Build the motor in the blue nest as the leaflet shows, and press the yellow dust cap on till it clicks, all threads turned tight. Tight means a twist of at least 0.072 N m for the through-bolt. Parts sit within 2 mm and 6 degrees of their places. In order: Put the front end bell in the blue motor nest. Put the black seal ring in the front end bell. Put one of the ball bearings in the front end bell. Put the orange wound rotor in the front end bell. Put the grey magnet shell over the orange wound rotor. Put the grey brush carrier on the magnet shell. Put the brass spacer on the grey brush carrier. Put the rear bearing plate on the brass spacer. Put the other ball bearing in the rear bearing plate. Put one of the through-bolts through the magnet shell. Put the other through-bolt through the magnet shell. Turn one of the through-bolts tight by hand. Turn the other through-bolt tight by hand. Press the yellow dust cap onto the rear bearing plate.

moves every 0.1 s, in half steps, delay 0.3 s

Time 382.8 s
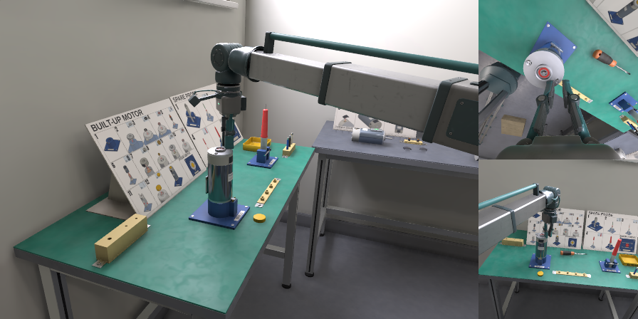C520 R494569480500600500468500595015e512515462

R527480483501524512500
R528490482502534516500
R528496482503538518500
R528500482503540520500
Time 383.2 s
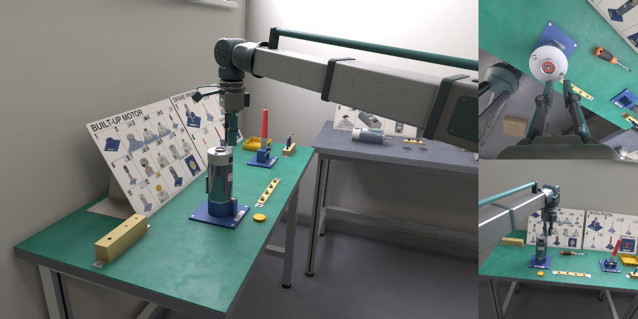C520 R496566478498600500472499596022e514512461

R530504482502542522500
R532506479502542522500
R536508478502544522500
R535510476503542520500
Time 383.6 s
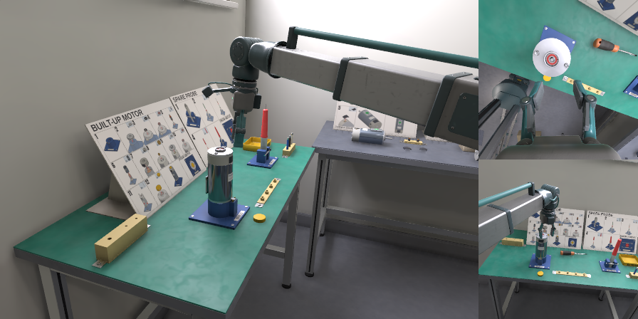C520 R502565475487599503496496600054e526512455

R536512478503542520500
R534514479503542520500
R532518481504544522500
R528520482504544522500
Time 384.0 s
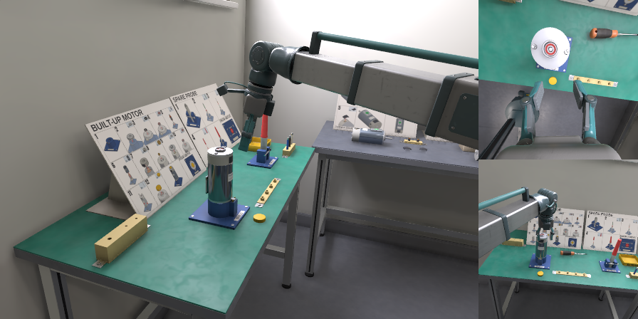C520 R507567472478597508518496598054e535514449

R527524485503542520500
R527536485502532516500
R527550485501522510500
R523564486
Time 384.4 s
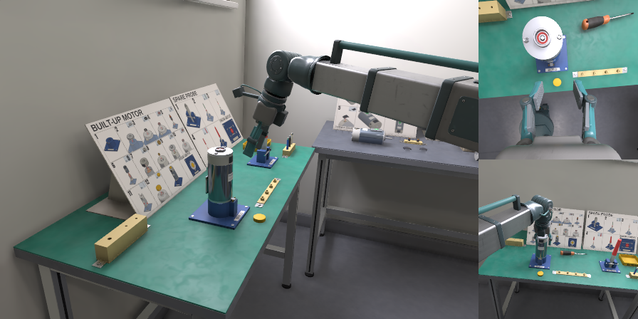C520 R512570468468593518545498589054e547519439

R518576489
R509582494
R505584497
R501584498
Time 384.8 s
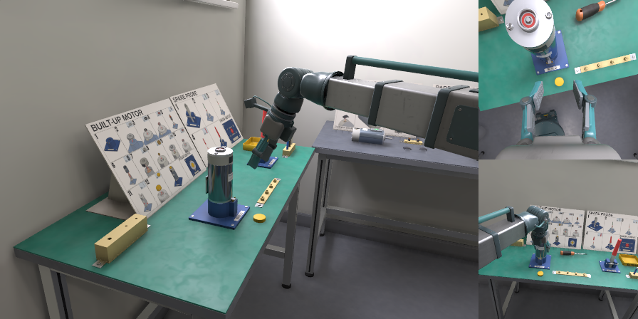C520 R516580466466592521553500585054e552528435

R499586498
R499586498
R500584500
R500580500
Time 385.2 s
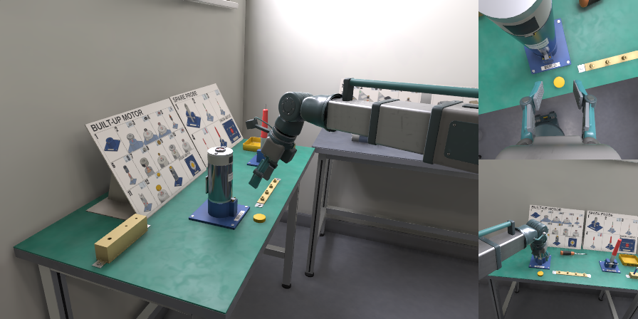C520 R517592466466592521553500585054e553537435

R502572499
R502548499
R500524500
hold
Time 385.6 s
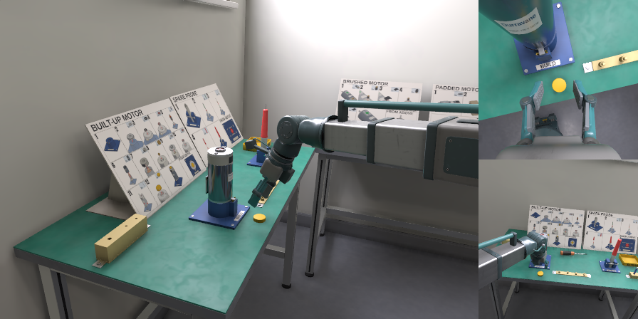C520 R517607466466592521553500585054e552552435

hold
hold
R500510500
R500520500
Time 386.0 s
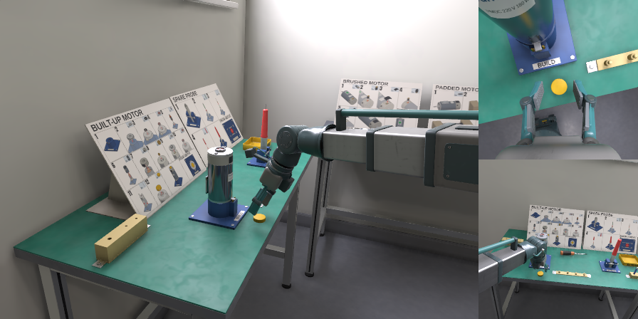C520 R517610466466592521553500585054e552554435

R500528500
R500530500
R500526500
R499522498
R500514500
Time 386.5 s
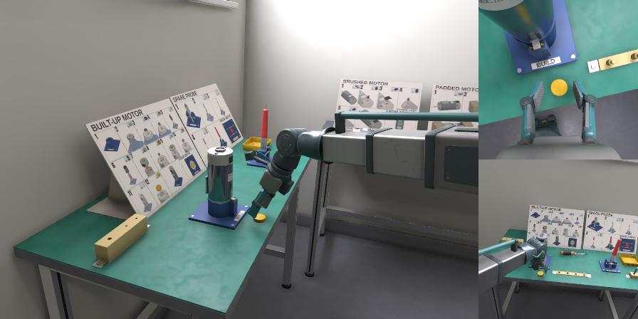C520 R517613466466592521553500585054e552557435

hold
hold
R500500500501500502472
hold
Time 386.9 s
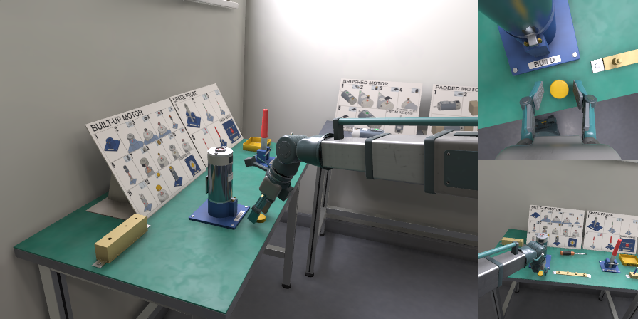C520 R517617465466592521553500585054e552560435

hold
hold
hold
hold
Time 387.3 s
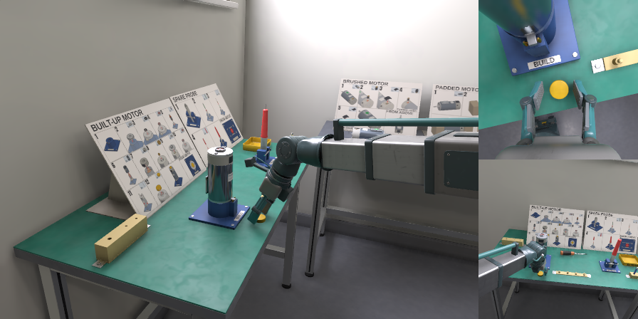C520 R517617465466591521553500585054e552560435

hold
hold
R500474500
R500446500
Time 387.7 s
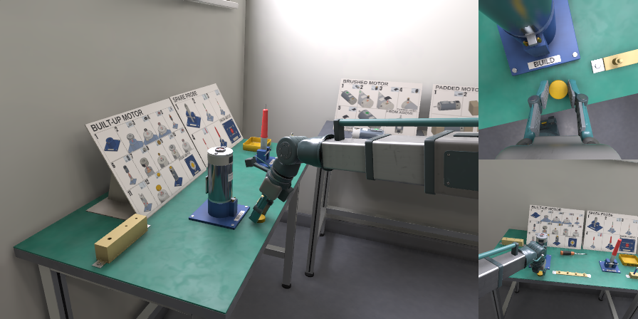C520 R517617465465591521553500585035e553560435

R500416500
R502400499
R500390500
R500386500
R500384500
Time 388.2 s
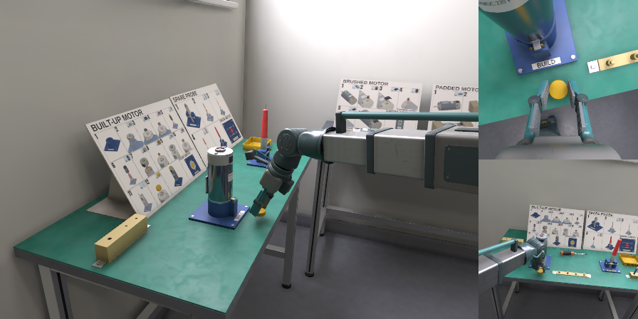C520 R517610465465591521553501585035e553554435

R500384500
R498384501
R492386502
R481394505500496500500
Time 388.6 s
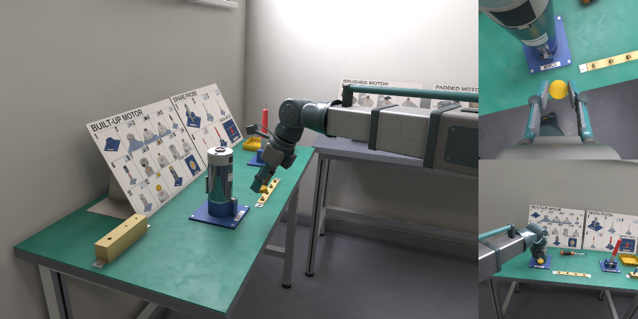C520 R517591465465591521553500585035e553538434

R465408509500488500500
R454430512500476500500
R448452514500464500500
R440470516500456500500
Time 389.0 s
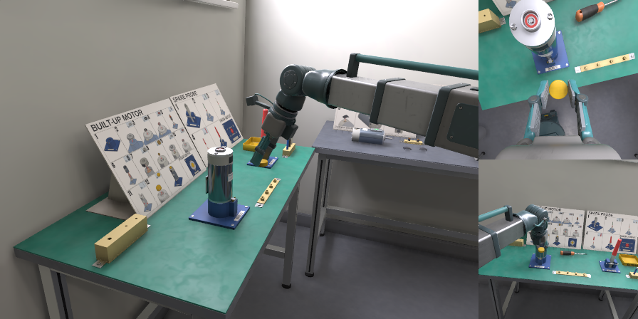C520 R516572466465591521553500585035e552522435

R434480517500452500500
R430488518500452500500
R432494518500452500500
R439498514500452500500
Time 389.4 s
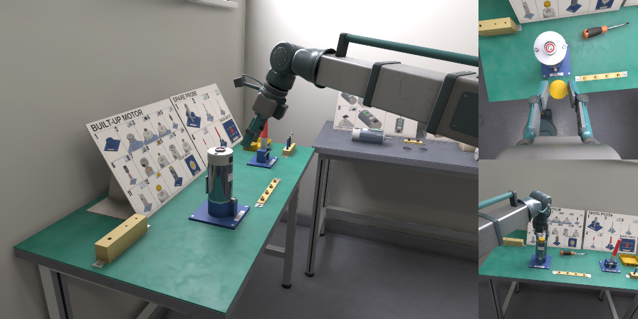C520 R508563468463591515538500593035e546514440

R445502512498454501500
R451510511498466501500
R455516512
R469514508
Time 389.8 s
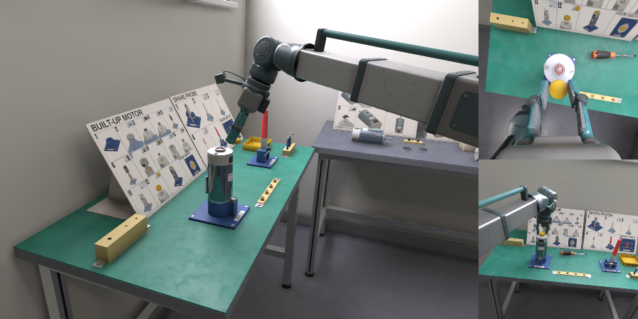C520 R497561470460592505511500599035e536512449

hold
hold
hold
hold
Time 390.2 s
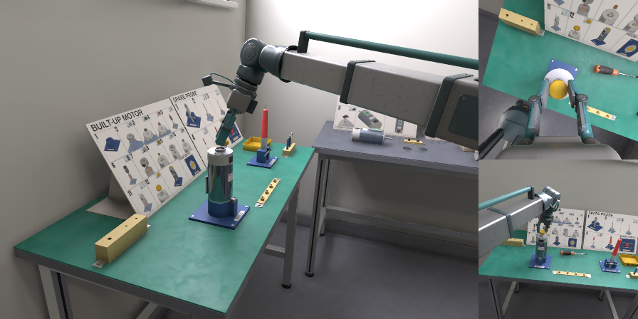C520 R489563472460592498496501600035e528514455

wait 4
R499508498502500499500
R499518498
R499522498
R500520500
R500516500
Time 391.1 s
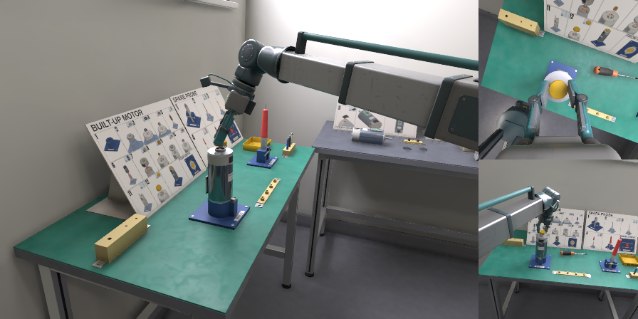C520 R489564472460592498496500600035e528515455

R500514500
R500514500
R500516500
R500518500
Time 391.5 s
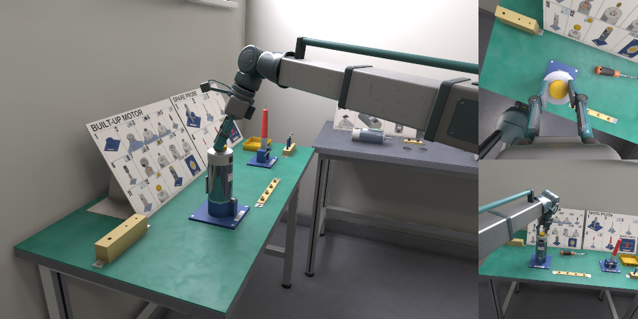C520 R489567472460592499496500600035e528517455

R500522500500500500500
hold
hold
hold
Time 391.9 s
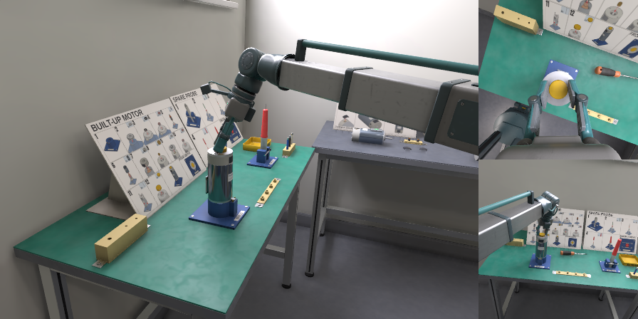C520 R489569472459591499496500600035e529519455

R500512500
R500506500
R500502500
R500496500
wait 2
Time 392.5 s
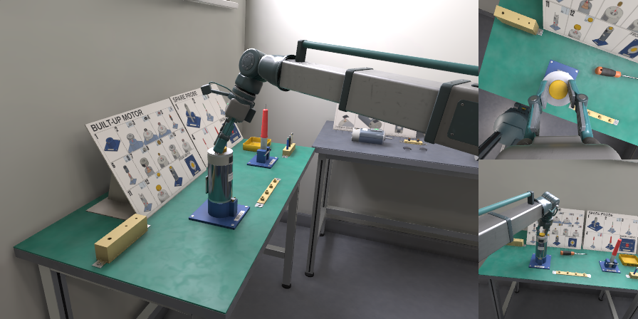C520 R489569472459591499496500600035e529519455

hold
R500496500502500499510
R500496500502500499509
hold
hold
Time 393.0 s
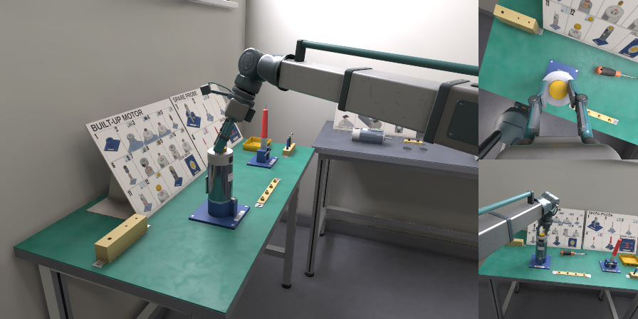C520 R489569472460592499496500600035e529519454

R500500500500500500500
hold
R500492500
R500476500
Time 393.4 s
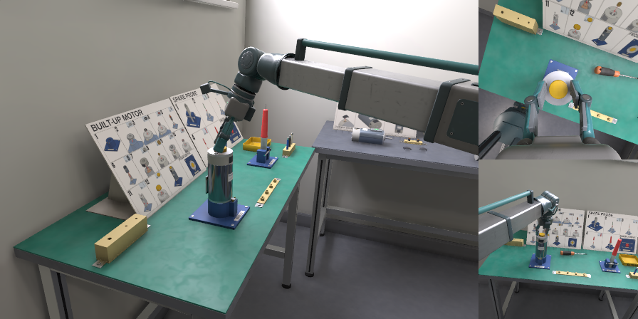C520 R489568472460592499496499600044e528518454

R503456497500500500540
R509436494500500500540
R524422488500500500540
R542416479500500500540
R558420470500500500540
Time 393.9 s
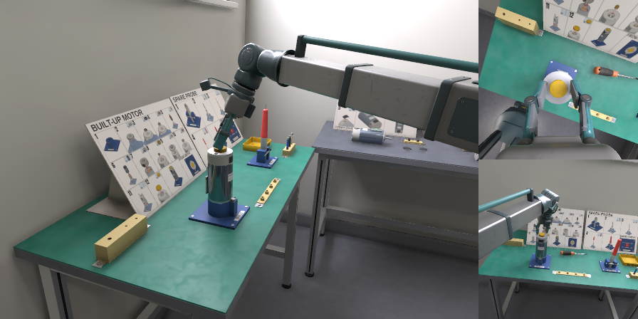C520 R489565472460592499496499600044e528515454

R567424464500500500536
R564434467
R555446471
R538462480
